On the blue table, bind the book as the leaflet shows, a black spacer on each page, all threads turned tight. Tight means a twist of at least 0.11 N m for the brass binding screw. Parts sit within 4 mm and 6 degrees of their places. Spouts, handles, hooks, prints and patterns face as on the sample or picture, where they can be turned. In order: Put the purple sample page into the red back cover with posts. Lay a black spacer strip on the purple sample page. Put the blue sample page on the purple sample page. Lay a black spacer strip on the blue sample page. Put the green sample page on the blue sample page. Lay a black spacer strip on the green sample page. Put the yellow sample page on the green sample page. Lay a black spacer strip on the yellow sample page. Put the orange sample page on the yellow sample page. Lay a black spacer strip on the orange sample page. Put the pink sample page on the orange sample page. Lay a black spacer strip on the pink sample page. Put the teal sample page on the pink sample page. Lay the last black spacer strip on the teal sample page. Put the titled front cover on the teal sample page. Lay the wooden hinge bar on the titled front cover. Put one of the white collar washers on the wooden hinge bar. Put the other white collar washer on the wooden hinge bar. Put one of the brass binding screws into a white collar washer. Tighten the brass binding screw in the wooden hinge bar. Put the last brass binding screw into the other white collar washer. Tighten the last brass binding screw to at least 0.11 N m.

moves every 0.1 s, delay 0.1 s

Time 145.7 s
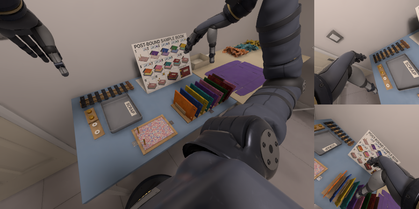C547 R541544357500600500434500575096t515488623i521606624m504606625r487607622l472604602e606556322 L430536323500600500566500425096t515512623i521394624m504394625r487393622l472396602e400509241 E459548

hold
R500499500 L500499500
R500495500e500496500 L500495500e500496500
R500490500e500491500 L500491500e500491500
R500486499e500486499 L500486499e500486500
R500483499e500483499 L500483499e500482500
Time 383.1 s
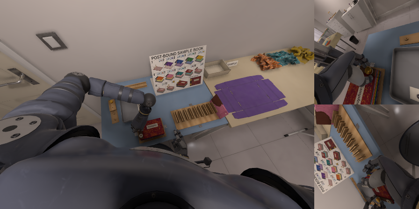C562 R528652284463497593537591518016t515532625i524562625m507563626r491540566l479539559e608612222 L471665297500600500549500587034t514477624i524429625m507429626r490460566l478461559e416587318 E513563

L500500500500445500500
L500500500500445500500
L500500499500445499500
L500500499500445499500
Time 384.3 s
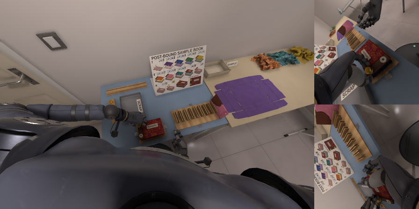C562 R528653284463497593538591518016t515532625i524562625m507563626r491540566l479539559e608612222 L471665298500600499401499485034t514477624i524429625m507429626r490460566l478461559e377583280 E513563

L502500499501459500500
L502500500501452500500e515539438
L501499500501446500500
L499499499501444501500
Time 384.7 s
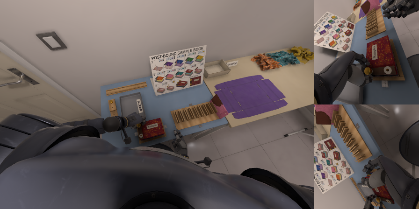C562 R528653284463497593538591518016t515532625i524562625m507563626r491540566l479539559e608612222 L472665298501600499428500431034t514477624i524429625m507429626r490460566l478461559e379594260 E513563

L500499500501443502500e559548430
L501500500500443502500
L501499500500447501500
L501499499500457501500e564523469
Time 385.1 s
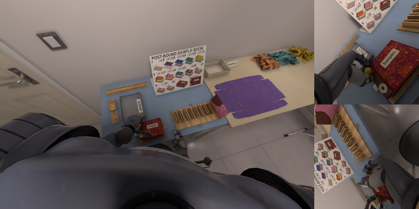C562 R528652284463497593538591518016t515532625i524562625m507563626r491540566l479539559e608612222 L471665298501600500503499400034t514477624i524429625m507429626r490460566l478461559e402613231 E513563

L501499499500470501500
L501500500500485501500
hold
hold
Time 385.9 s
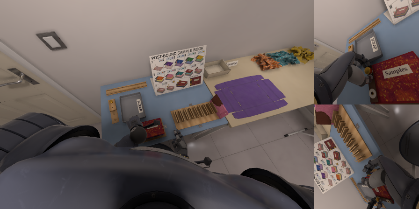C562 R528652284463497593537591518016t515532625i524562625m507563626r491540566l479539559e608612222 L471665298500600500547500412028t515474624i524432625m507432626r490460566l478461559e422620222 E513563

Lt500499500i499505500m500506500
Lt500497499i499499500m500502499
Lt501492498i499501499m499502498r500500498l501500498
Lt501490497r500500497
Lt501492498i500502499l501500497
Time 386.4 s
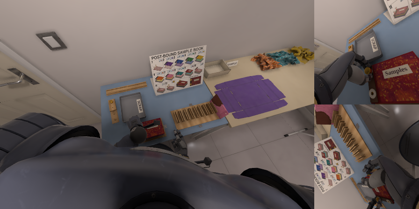C562 R528652284463497593537591518016t515532625i524562625m507563626r491540566l479539559e608612222 L472665298500600500547500412020t515471624i524437625m506436625r490460565l478461559e422620222 E513563

L500499500500505500500i500504499m500503499r500500497
L499499501500519500500r500500497l500500498
L500500501500534500500r500500497l500500498
L500500500500547500500t499492498r500500497l500499498e432475536
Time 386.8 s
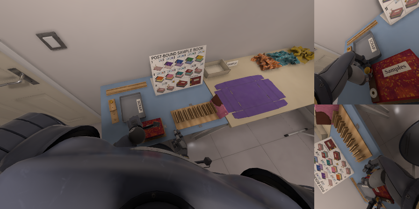C562 R528652284463497593537591518016t515532625i524562625m507563626r491540566l479539559e607612222 L471665298500600500536500407019t516470624i524437625m506436625r490460562l479460556e417619223 E513563

L499500500500554499500t498491497i499503499m500503499l500499498
L499500501500556499500t498490497i499503499m500504499r500499498l500499498
L500500501500556499500t498489497i499504499r500499498l500499498e444452571
L500499500500557499500l500499498
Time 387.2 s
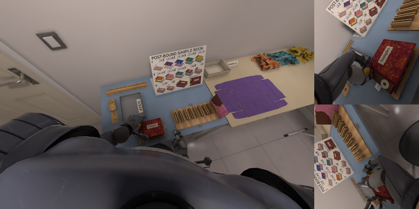C562 R528652284463497593538591518016t515532625i524562625m507563626r491540566l479539559e608612222 L472665298500600500464500407018t516470624i524438625m506437625r491460559l479459553e389605242 E513563

L500499501499555500500r499499499
L500499501499547500500r499499499
L499499501500541499500
L499499502500539499500
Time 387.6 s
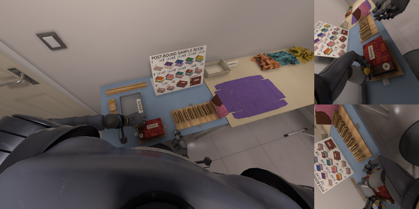C562 R528652284463497593538591518016t515532625i524562625m507563626r491540566l479539559e608612222 L472665297499600500409499459018t515470624i524438625m506437625r490459557l478458551e377588271 E513563

L500500502500538499500r500498499
L500500502500538499500
L500500502500540500500
L501500502499546500500
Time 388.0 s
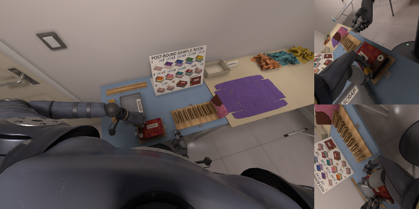C562 R528652284463497593538591518016t515532625i524562625m507563626r491540566l479539559e608612222 L471665297500600500401500514018t516470624i524438625m506436625r490457556l478458551e379581287 E513563

L501499501499552500500
L502499501499556499500t498491498
L502499501500557500500
L502499500500557500500
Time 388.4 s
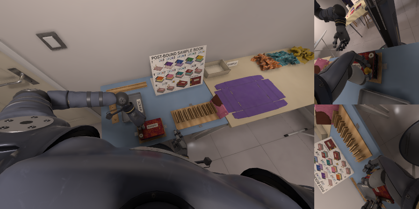C562 R528652284463497593538591518016t515532625i524562625m507563626r491540566l479539559e608612222 L471665298500600500436500576018t516470624i524438625m506436625r490457556l478458551e389585298 E513563

L502499500500557500500
L501499500500557500500
L501499500500557501500
L501499499500557501500
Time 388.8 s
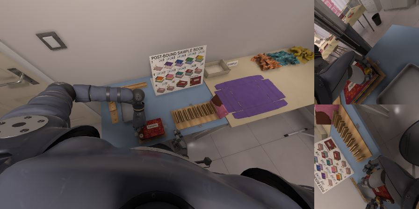C562 R528652284463497593538591518016t515532625i524562625m507563626r491540566l479539559e608612222 L471665298501600500513500599018t515470624i524438625m506436625r490457556l478458551e406590310 E513563

L501499500500557501500t498490497e540500521
L501499500500557501500e540493522
L501499499501557500500e543482526
L500500499501557500500e543477525
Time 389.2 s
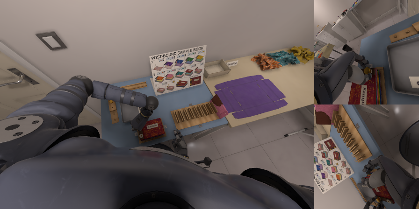C562 R528652284463497593537591518016t515532625i524562625m507563626r491540566l479539559e608612222 L471665298501600500582500557018t515470624i524438625m506436625r490457556l478458551e422590319 E513563

L500499500500553501500
L500499500500542501500
L499499499500529501500
L499499499500515500500t498492498i500502499m500503499
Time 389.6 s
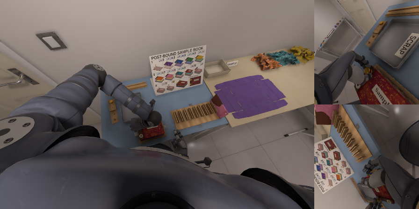C562 R528652284463497593537591518016t515532625i524562625m507563626r491540566l479539559e607612222 L471665298500600500599500486018t514470624i524438625m506436625r490457556l478458551e436583327 E513563

Lt498493498
Lt498492498m500504499
hold
Lt499495499i499501500m500502499
Lt500499500i500501500m500501500
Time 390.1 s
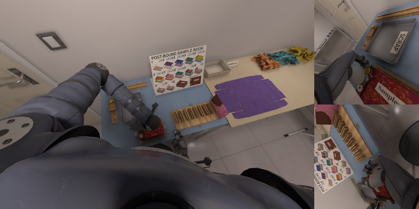C562 R528652284463497593537591518016t515532625i524562625m507563626r491540566l479539559e608612222 L472665298500600500596500473019t514470624i524438625m506436625r490457556l478458551e438582327 E513563

Lt500501500i500499500m500499500
Lt500502500i500498500m500497500
Lt500503500i500496500m500496500
Lt500505500i500494500m500494500r500501501l500500501
Lt500505500i500494501r500502503l500501504
L500500501r500503504l500501503
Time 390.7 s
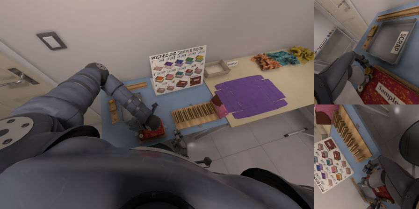C562 R528652284463497593537591518016t515532625i524562625m507563626r491540566l479539559e608612222 L471665297500600500596500473027t514475625i524434625m506431626r490457556l478458551e438582328 E513563

Lt501501500i500498500r500501506l501502505
Li500499500r500501504l500500503
L500500500500495500500l500500503
L500501500500481500500r500500502
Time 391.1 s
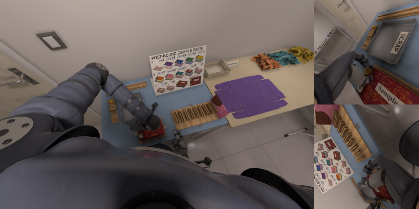C562 R528652284463497593537591518016t515532625i524562625m507563626r491540566l479539559e608612222 L471665298500600500596500473034t515478625i524430625m506429626r490459562l478460557e438582328 E513563

L500501499500465500500r500500502
L500500499500453500500r500500502l501500501
L499500500500447500500r500500502
L499500500500445500500
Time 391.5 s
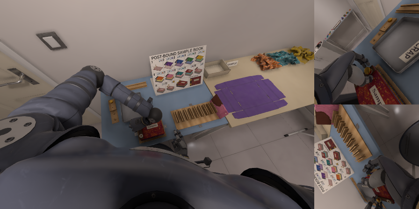C562 R528652284463497593537591518016t515532625i524562625m507563626r491540566l479539559e608612222 L471665297500600500598500519034t515478625i524429626m506429626r490460565l478460558e432585325 E513563

L500500500499445500500l500501501
L500500500499445500500e462499486
L500500500500445500500
L500500500500445500500
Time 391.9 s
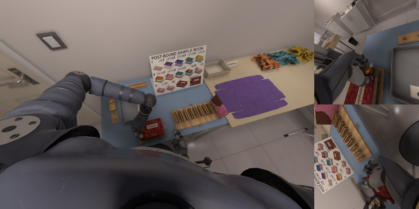C562 R528652284463497593537591518016t515532625i524562625m507563626r491540566l479539559e608612222 L471665297500600499553501585034t515477625i524429626m506429626r490460566l478461559e417586320 E513563

L499500500500445499500
L499500500501444499500
L499500499501444500500e458488471
L500500499500445500500
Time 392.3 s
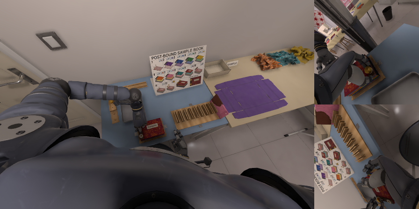C562 R528652284463497593537591518016t515532625i524562625m507563626r491540566l479539559e608612222 L471665298500600500473500596034t515478625i524429626m506429626r490460566l478461560e399585309 E513563

L501500499500446499500
L501500499501449499500
L500500498501453499500e476493469
L501500498501458499500e481502466
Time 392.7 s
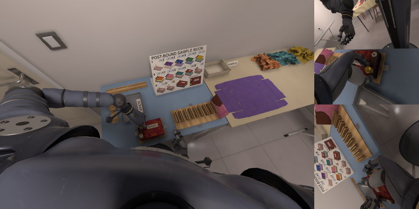C562 R528652284462497593537591518016t515532625i524562625m507563626r491540566l479539559e608612222 L471665298499600499412499547034t515477625i524429626m506429626r490460566l478461560e384579296 E513563

L501499498501462499500e485509462
L501499498500464500500
L501500498500463500500
L502500499501462500500e497521458
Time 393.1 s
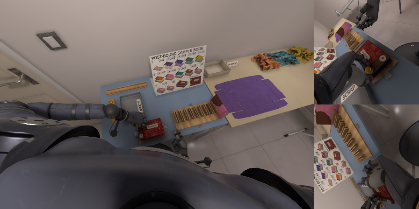C562 R528652284463497593538591518016t515532625i524562625m507563626r491540566l479539559e608612222 L471665298499600499401499490034t515477625i524429626m506429626r490460566l478461560e378582282 E513563

L502499499501460500500
L501500499501454500500
L501500500501448500500
L501499500501444501500
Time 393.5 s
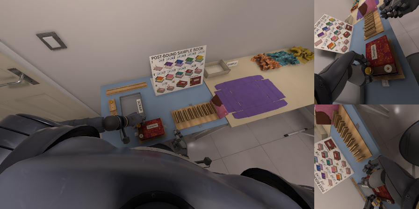C562 R528653284463497593538591518016t515532625i524562625m507563626r491540566l479539559e608612222 L472665298500600499424500435034t515477625i524429626m506429626r490460566l478461560e379593262 E513563

L501499500501443501500e553549431
L501499499501443501500
L501499499500445501500e574538448
L501500499500454501500
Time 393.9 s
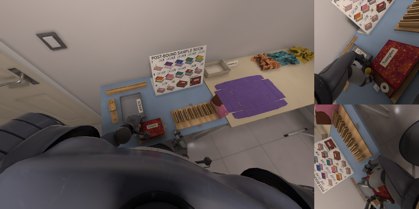C562 R528652284463497593537591518016t515532625i524562625m507563626r491540566l479539559e608612222 L471665298501600500497500400034t515477625i524429626m506429626r490460566l478461560e399612234 E513563

L502500500500466501500
L501499500500481501500
L501499500
hold
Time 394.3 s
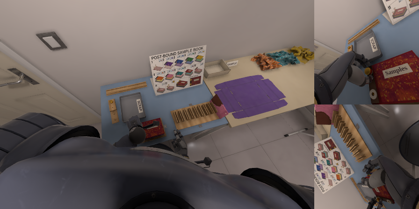C562 R528652284463497593537591518016t515532625i524562625m507563626r491540566l479539559e607612222 L471665298501600500547500412034t515477625i524429626m506429626r490460566l478461560e420620223 E513563

hold
Lt500496500i500504500m500504500
Lt500494500i500506500m500511500
Lt500494500i500506500m500505500
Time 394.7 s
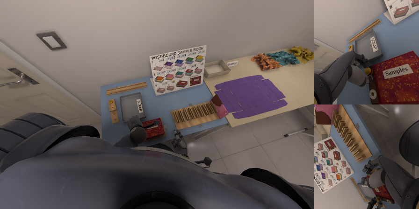C562 R528652284463497593538591518016t515532625i524562625m507563626r491540566l479539559e608612222 L471665298500600500547500412032t515477625i524430626m506429626r490460566l478461560e421620223 E513563

Lt500495500i500506500m500506500
Lt500497499i499502499m500501499
Lt500493498i499502499m500503499r500500498l501500498
Lt501489497i499503499m500504498r500500497
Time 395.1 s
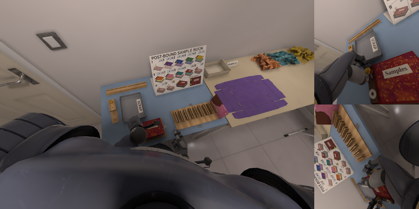C562 R528652284463497593537591518016t515532625i524562625m507563626r491540566l479539559e608612222 L471665298500600500547500412020t515472625i524437625m506437625r490460566l478461559e421620223 E513563

Lt501489497r500500497l501500497
L500500500500501500500t501489497i500505499m500506498r500500497
L500500500500514500500t501489497r500500497l501500498
L500500501500530500500r500500497l500500498e454487520
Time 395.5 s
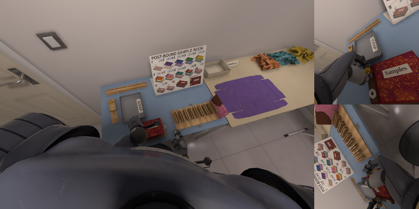C562 R528652284463497593537591518016t515532625i524562625m507563626r491540566l479539559e608612222 L472665298500600500545500411018t515470624i524438625m506437625r490460562l479461556e421620223 E513563

L499500501500544500500r500500497l500500498
L499499501500552499500l500500498
L500500500500555499500t499489497r500499497l500499498e432459559
L501500500500556500500
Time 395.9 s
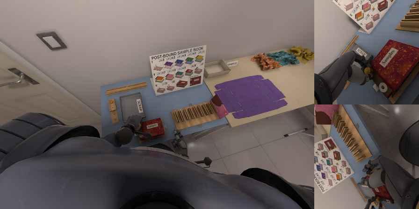C562 R528652284463497593537591518016t515532625i524562625m507563626r491540566l479539559e608612222 L472665298500600500479500402018t517470624i524438625m506438625r490460559l479461554e397611235 E513563

L501500500499557500500
L500500499499556499500r499499499l500499499
L499499500499549499500
L499499500499542499500
